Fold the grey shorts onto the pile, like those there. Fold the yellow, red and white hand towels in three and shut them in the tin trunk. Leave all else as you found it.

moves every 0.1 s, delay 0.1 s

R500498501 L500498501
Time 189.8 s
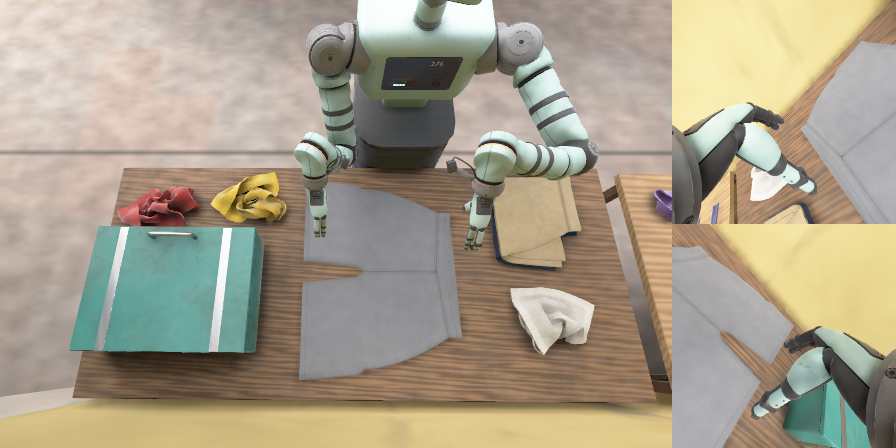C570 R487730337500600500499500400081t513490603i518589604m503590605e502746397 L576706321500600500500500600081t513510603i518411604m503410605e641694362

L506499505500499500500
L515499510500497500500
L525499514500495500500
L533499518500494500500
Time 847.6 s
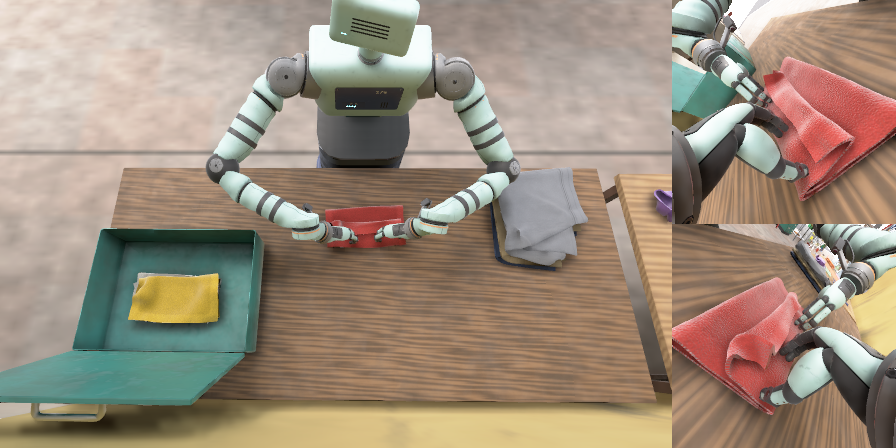C570 R500777335500600500600500502053t513506604i518572605m504572605e417726373 L539777337500600501600500505053t513494604i518428605m504429605e621741379

R500502501 Lm500499500
R500502501 L500500500
hold
Rm500501500 L500500501
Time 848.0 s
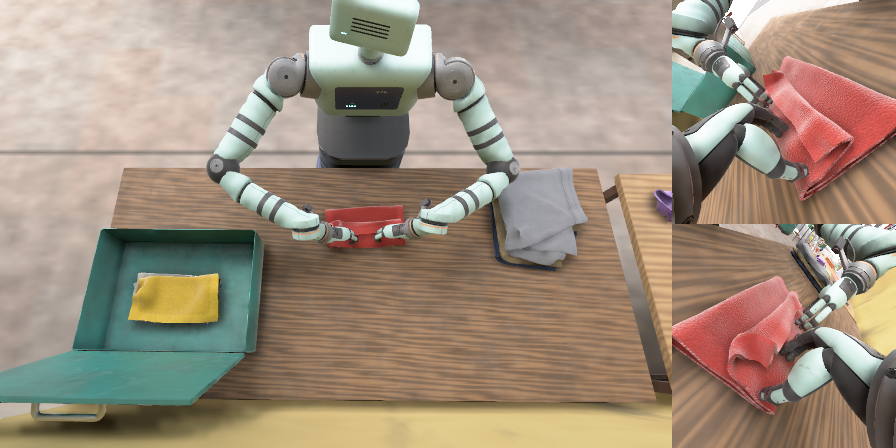C570 R500778335500600500600500502052t512507605i518571605m503571605e417727373 L539777337500600501600500505053t513494604i518428605m504428605e620741379

Ri500501500
Rt501500500 Lm499499500
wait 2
L500500500
R500501501 L500501500
Rt501499499m500501500
hold
Ri500502500m500502501 L500501501m500499500
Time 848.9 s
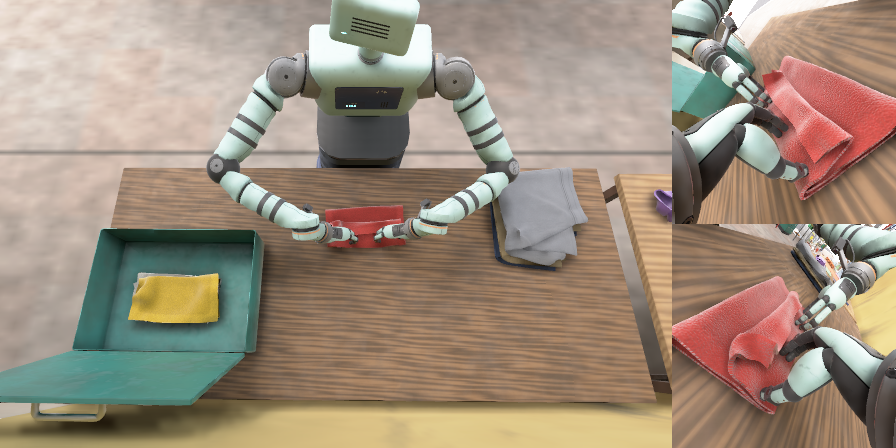C570 R500778335500600500600500502052t512507604i518572605m503572605e417727373 L539778337500600501600500505053t513494604i518428605m503428605e620741379

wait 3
Rt501507501i500495500m500495500 Lt500494500i500505500m500505500
R501501501t500507501 L499501501
Rm500495500 Li500505500
Ri500495500m500495500 Lt500495500i500505500m500505500
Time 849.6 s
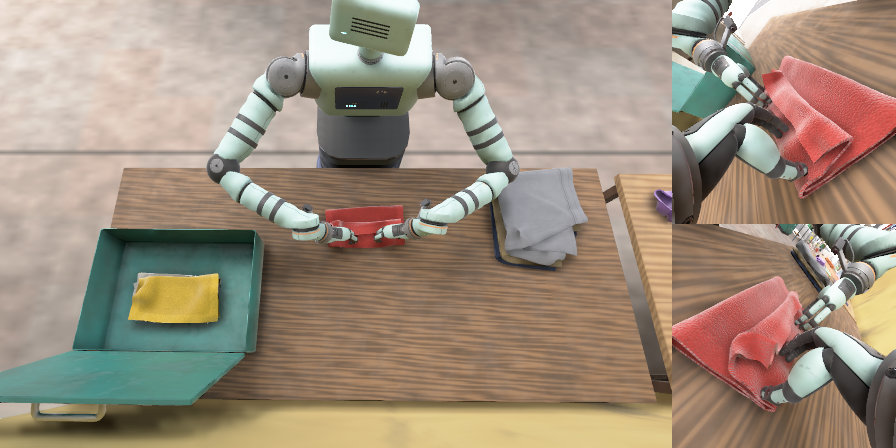C570 R500778335500600500600500502046t513510605i518569605m503569605e418727373 L539778337500600500600500505048t512491604i518431605m503431605e620741379

Rt500504500i500495500m500495500 Lt500495500i500505500
Rm500495500 Lm500505500
Rt500504500i500495500m500494500 Lt500495500i500505500m500505500
Rt500505500 Li500505500m500505500
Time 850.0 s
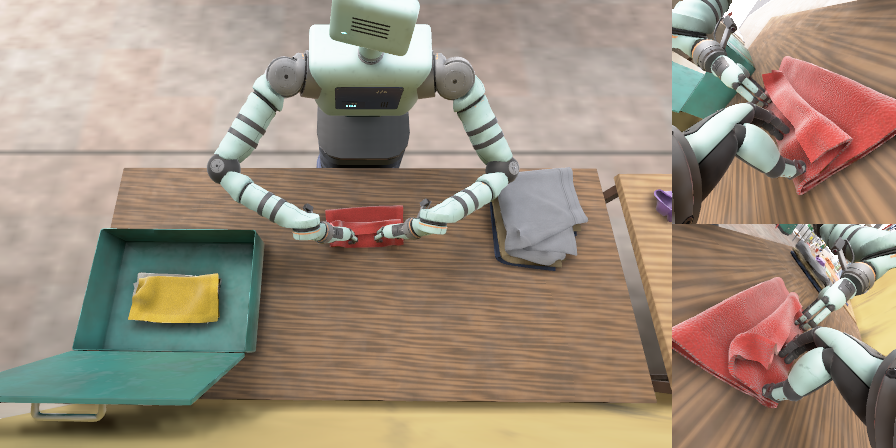C570 R500778335500600500600500502042t512512605i517568605m503566606e418727373 L539778337500600500600500505043t512489604i518433605m503434605e620741379

Ri500495500m500494500 L501502500i500505500m500505500
Ri500495500m500494500 Lt501495500i500505500m500505500
Rt501505500i500495500m500494500 L501501501i500506500m500506500
Rt501505500i500495500m500493500 Li500506500m500501500
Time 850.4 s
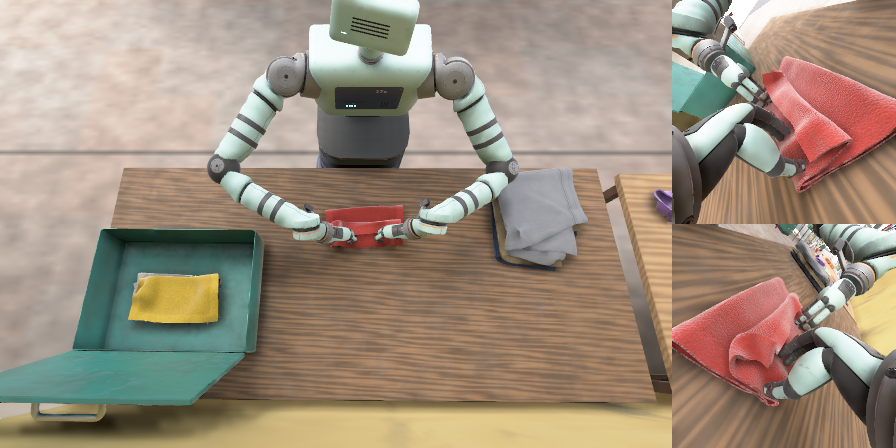C570 R500778335500600500600500502037t512514605i517566606m503562606e418727373 L539778337500600500600500505039t512487605i518436606m503436606e620741379

Ri500494499m500493499 Lt500495500i500507500m500501499
Rt500506499m500493499 Lt500495500i500507499
Ri500493500m500493499 Lt500495500i500508499
Rt500506500i500495500m500493499 Lt500494500i500503499m500501500
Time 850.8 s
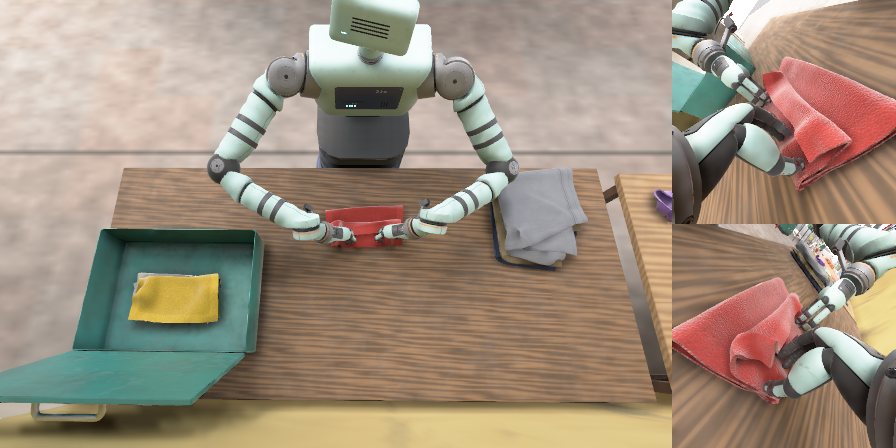C570 R500778335500600500600500502030t512517605i517563605m503557606e418727373 L539778337500600500600500505035t512485605i518440606m503435606e620741379

Ri500495500m500498499
Rt500505500i500493500 L500501500t501494500m500501500
Rt500507500 Lt501493500
Rt500507499i500493499 Li500501500
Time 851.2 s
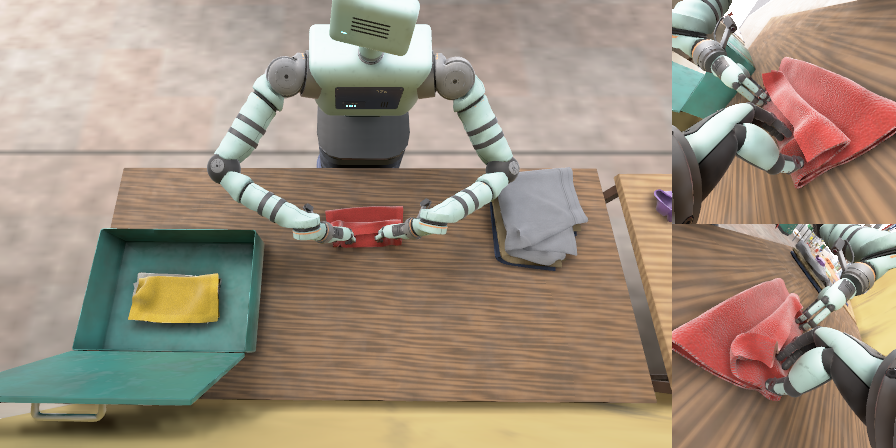C570 R500778335500600500600500502025t512520605i517560606m503556606e418727373 L539778337500600500600500505033t512483605i518441605m503435606e620741379

Rt500507500i500496499 Lt500493500
Rt500507499 L500502501t500492499
Rt500507499
Rt501504499 L500501500t500492499
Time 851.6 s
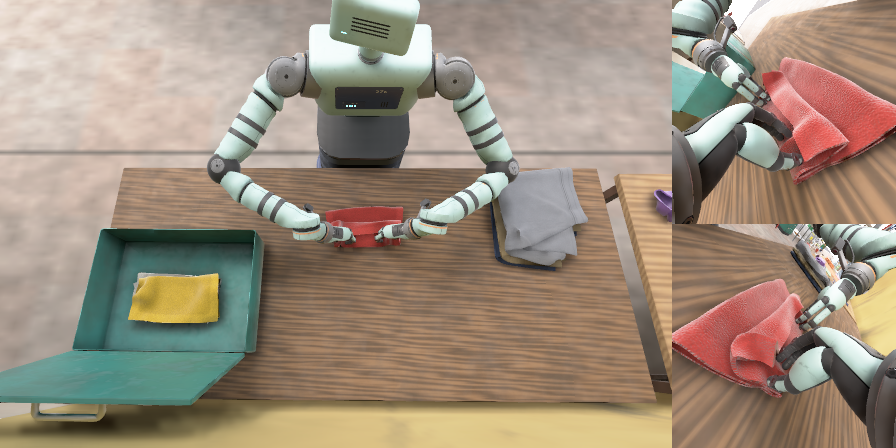C570 R500778335500600500600500502021t512524605i517558606m503556606e418727373 L539778337500600500600500505028t512479605i518441606m503435606e620741379

Rt502515495i500489497m500494498
Rt503527488i499480493m501490496
R499501501t504534483i499475490m501487495 Lt501494500
Rt504529485
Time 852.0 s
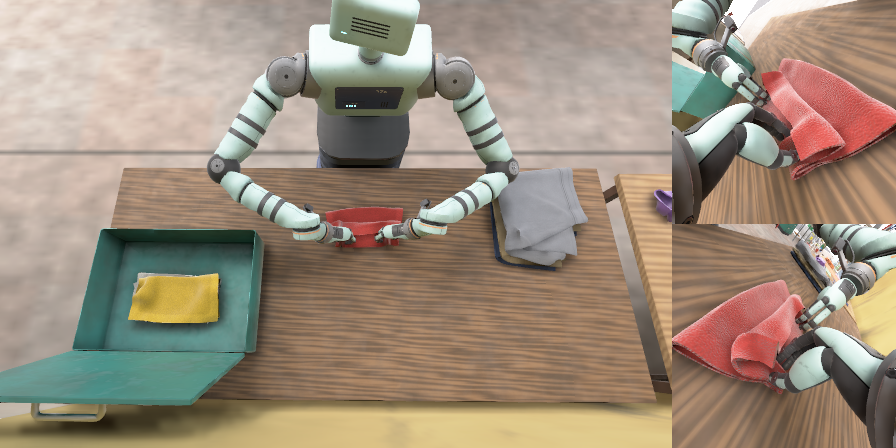C570 R500778335500600500600500502012t513531603i517555605m503555605e418727373 L539778337500600501600500505025t512475605i518440606m503435606e620741379

Rt504526486i501479491 L500502501t500494499
R498502500
Rt505526485i502479491m500488495 L500501501t502484495i500511498m500506499
R498502501m500488495 Lt503473488i499519494m500510497
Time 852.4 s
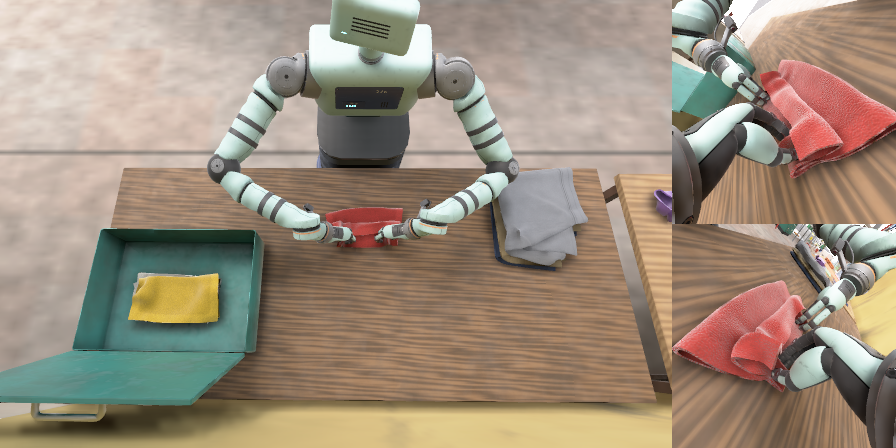C570 R501778335501600500600499502007t514534603i519553605m504554605e418727373 L539778337500600500600500505022t512472605i518439606m503434606e620741379

Rm500488495 Lt505467482i499525491m500514496
L501502501
Lt505476486
R499502501t503527485
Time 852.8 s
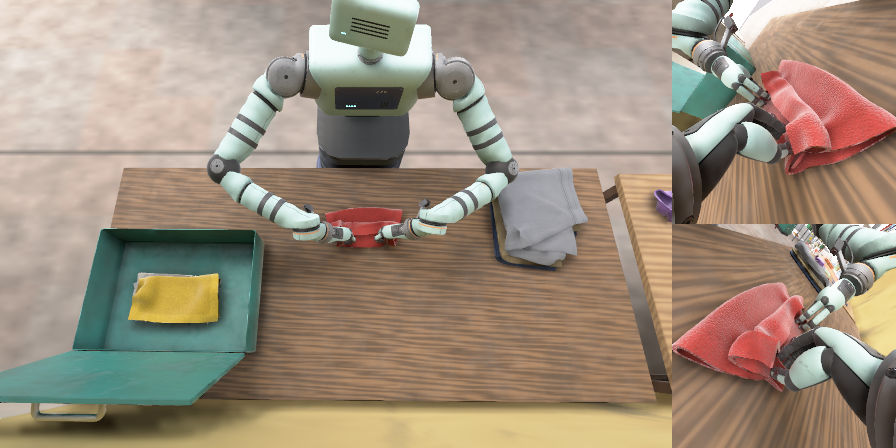C570 R501778335501600500600499502007t515534603i519553605m504554605e418727373 L539778337499600501600501505007t511460601i518443605m503437605e620741379

L501501500
R499502501i497479491m500488495 L501502500
L501502501t506477486m501512497
R500503501 L500502501i499522492
hold
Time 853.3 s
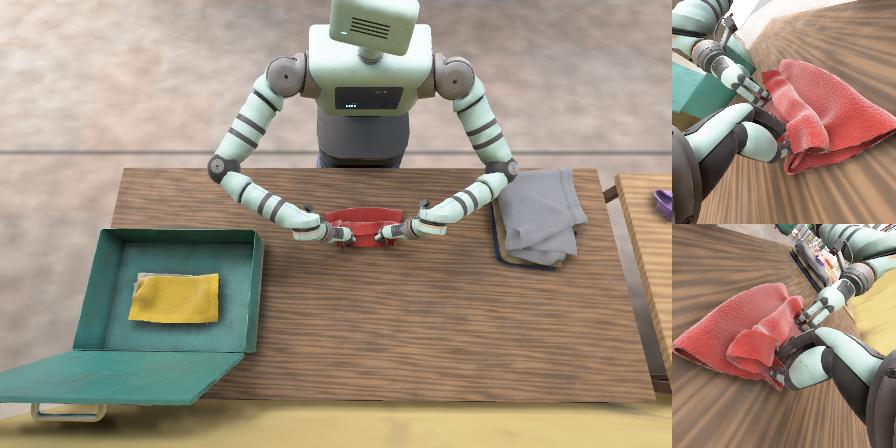C570 R501778335501600500600499502006t517534603i523552605m504552604e418727373 L538778337499600500600501505007t511460602i518444605m503438605e620742379

R499502502
R499502502m500490496 L500502500i500522491
R500502501 Lt506476485
Rt501529484 L500502500m501512496
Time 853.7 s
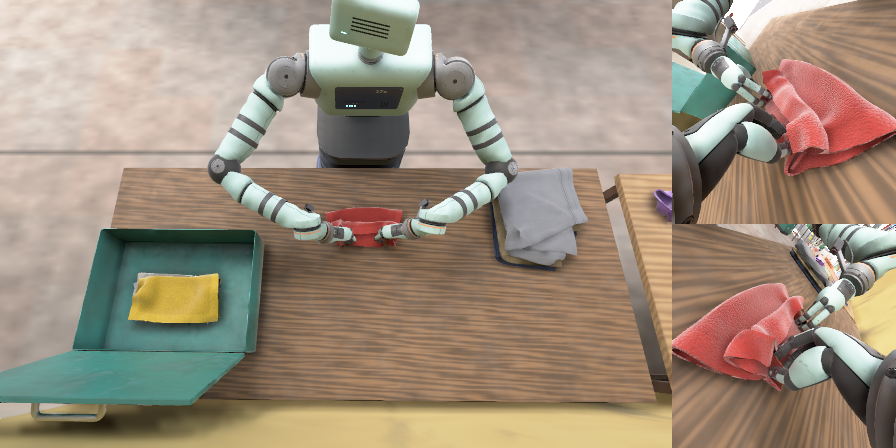C570 R501778335501600500600500502005t517533603i523552605m504551604e418727373 L538778337499600500600501505006t511460602i517445605m503438605e619742378

Rm500490496
R500502501 L499501501
hold
R500502501 L499502501
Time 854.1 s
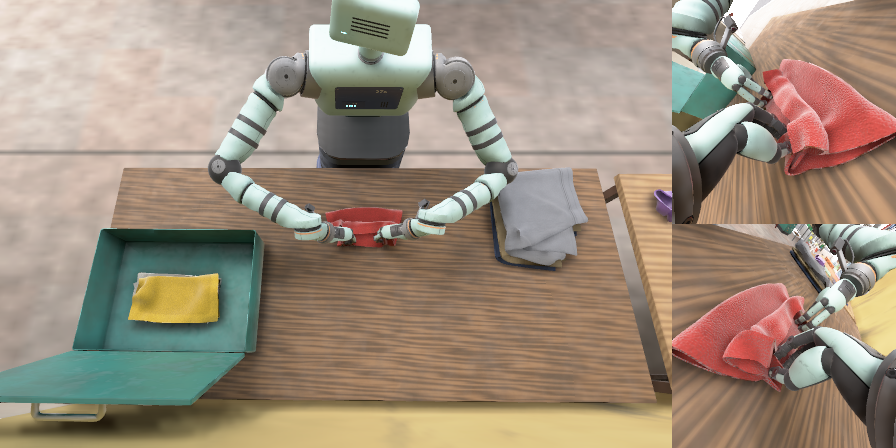C570 R502778335500600500600500502005t517533603i524551604m503550604e418727373 L538778337500600500600500505006t511460602i518445605m504439605e619741378

hold
R501502501 L499502501
hold
Ri493481492
hold
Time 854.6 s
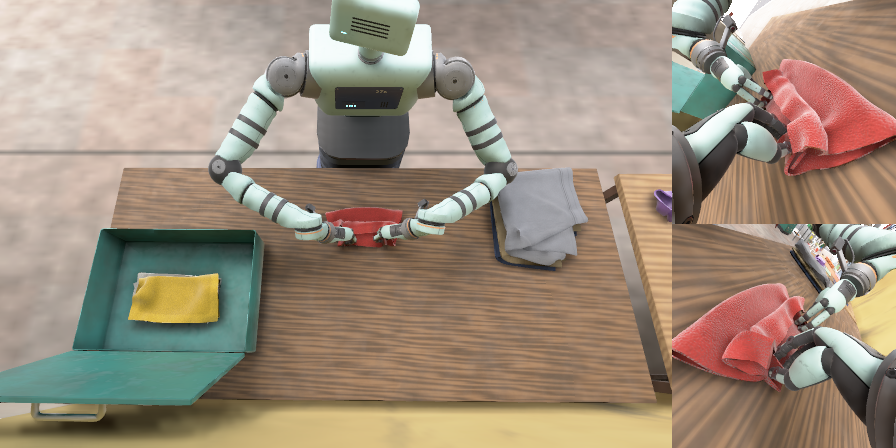C570 R502778335500600500600500502005t516532604i523550605m503550604e419727372 L537778337500600500600500505006t511460602i518445605m504439605e619742378

Rm501490496
R500502501t501531483i493480491 L499501501
hold
L500502501
Rm500490496 L500502501
R500502501
hold
Rm500489495
Ri494479490
R500500501 L500500501
R500497501 L500497501
R500494500 L499494501
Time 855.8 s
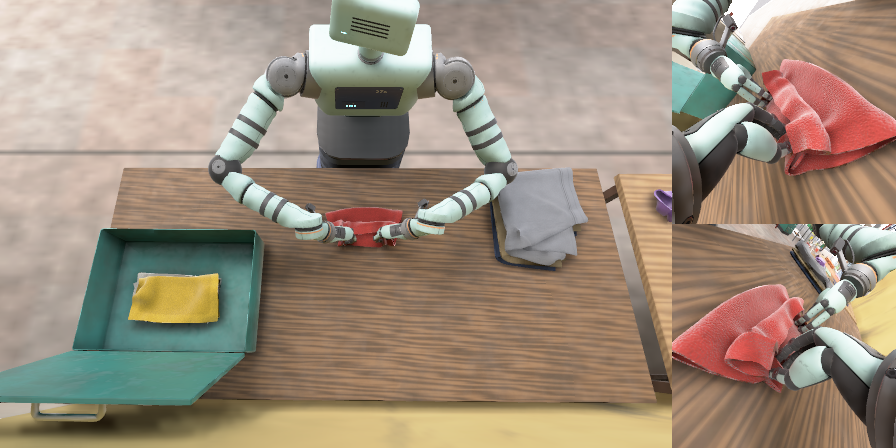C570 R502777335500600500600500502005t515533604i520550605m504549605e419727372 L537777337500600500600500505006t511460602i518445605m504439605e619741378

R500490500 L499490501
R499487501 L500487501
R499487502 L501487501
R500487502t503531482 L500487501
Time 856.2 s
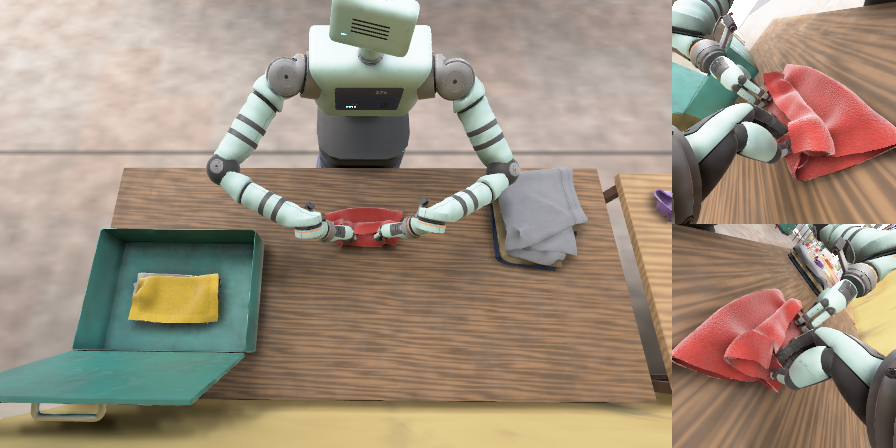C570 R502773335500600500600500502005t515533604i520550605m504549605e418724372 L537773337500600501600500505005t511460602i518445605m504439605e620738376

R501487501 L500487502
R500487500 L500487501
R500488501501500500500 L500488501
R500490501 L500490501500501500500
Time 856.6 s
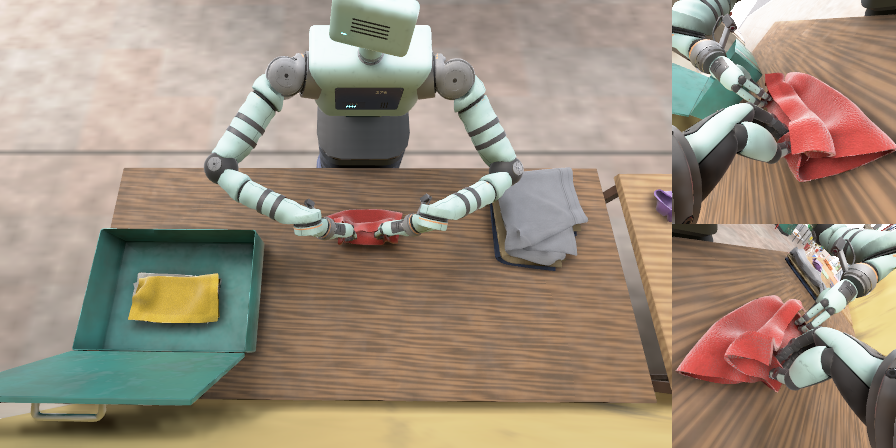C570 R502768335500600500600500503005t515533604i520550605m504549605e417721371 L537768337500600500600500505005t511460602i518445605m504439605e620735375

R500492501 L500492501
R500494501 L500494501
hold
hold
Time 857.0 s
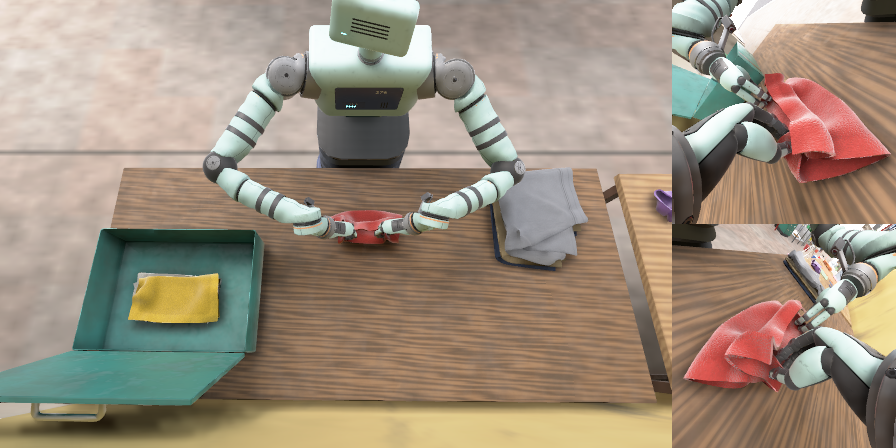C570 R502766335500600500600500503005t515533604i520550605m504549605e417720371 L537766337500600501600500504005t511460602i518445605m504439605e620734374

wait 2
R500494502498500500500 L500494501498500500500
R499489504497500500500 L501488501496500500500
R499484505496501500500 L501484502495501500500
R499481505494502500500 L501482502495502500500
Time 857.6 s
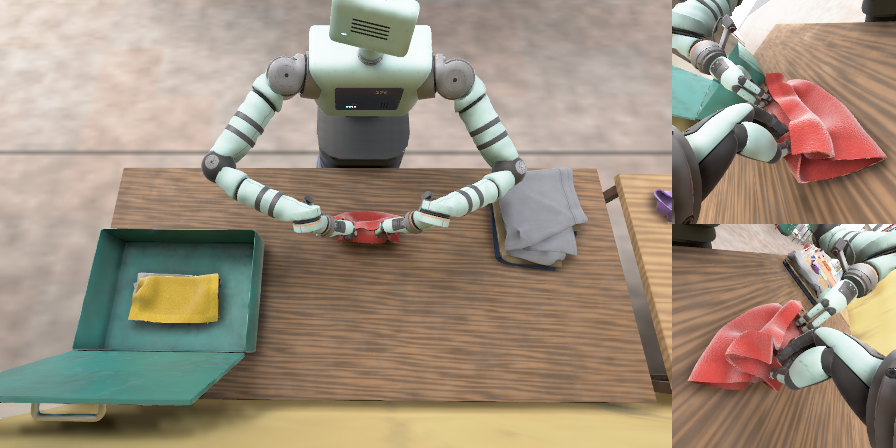C570 R502764336500600498600500503005t515533604i520550605m504549605e416719371 L537764337500600498600500504005t511460602i518445605m504439605e621733374

R499480505494502500500 L501480502494501500500
R500480504494501500500 L500480502494501500500
R500480504495501500500 L500480501494501500500
R500480503495501500500 L501480501495501500500
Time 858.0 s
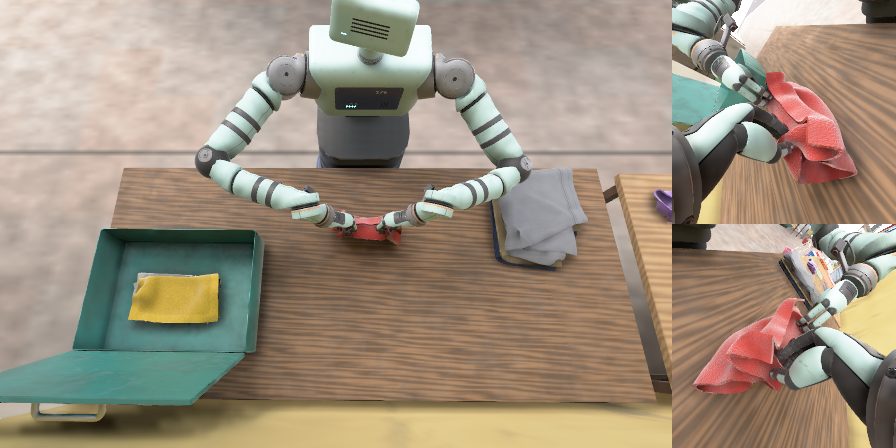C570 R502755337500599488600500500005t515533604i520550605m504549605e413713372 L537755337500599488600500502005t511460602i518445605m504439605e623728373

R500480502495500500500 L500480502495501500500
R500480502495500500500 L500480502495500500500
R499480501495500500500 L500480502495500500500
R500480502495500500500 L500479502495500500500e499493497
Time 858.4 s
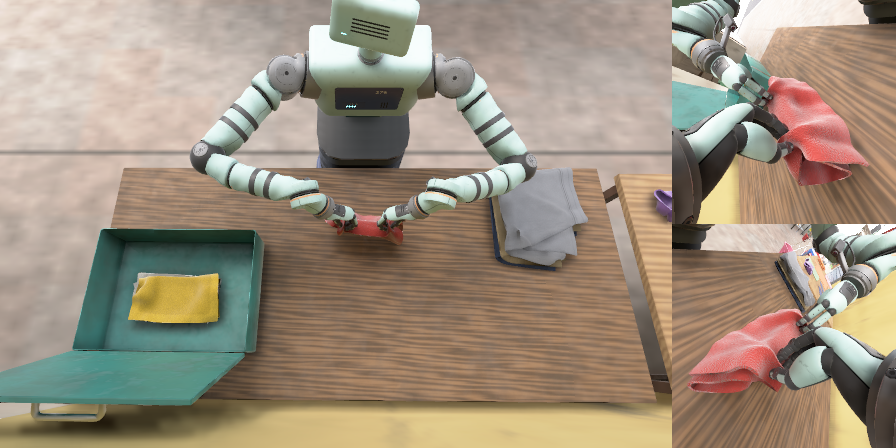C570 R502746337500598480600500499005t515533604i520550605m504550605e412708373 L538746337500598480600501501005t511460602i518446605m504439605e624723373

R500480502495500500500 L500479502496500500500
R500480502496500500500 L500480502496500500500
R500481501496500500500 L500481501495500500500
R500482501496500501500 L500483501495500499500
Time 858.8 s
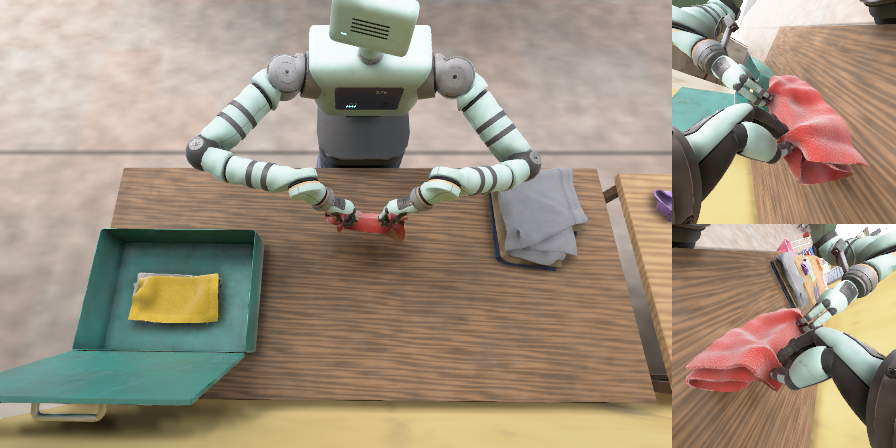C570 R502738337500596474600500499005t515533604i520550605m504550605e411703373 L538738337500596473600501501005t511460602i518446605m504439605e624719371

R500486502497500501500 L500486502497500499500
R500489502498500500500 L500489502498500500500
hold
R500497501499500500500
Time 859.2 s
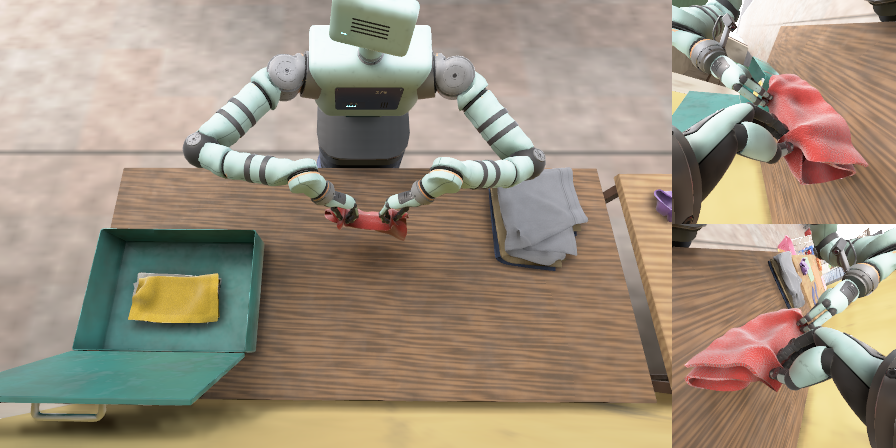C570 R502733337500595470600500499005t515533604i520550605m504550605e411701373 L537733337500595469600500501005t511460602i518446605m504439605e625716371

hold
hold
hold
hold
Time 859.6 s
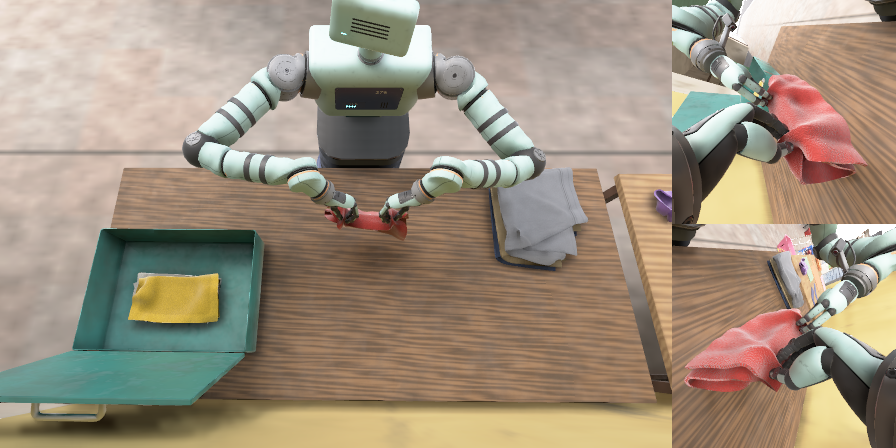C570 R502733337500595469600500499005t515533604i520550605m504550605e411701373 L538733337500595469600500501005t511460602i518446605m504439605e625716371

hold
hold
hold
hold
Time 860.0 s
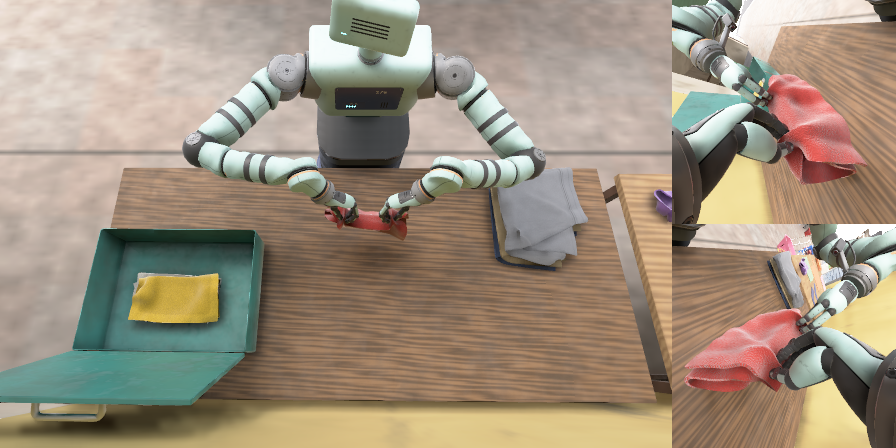C570 R502733337500595469600500499005t515533604i520550605m504550605e411701373 L537733337500595469600500501005t511460602i518446605m504439605e625716371

hold
hold
hold
hold
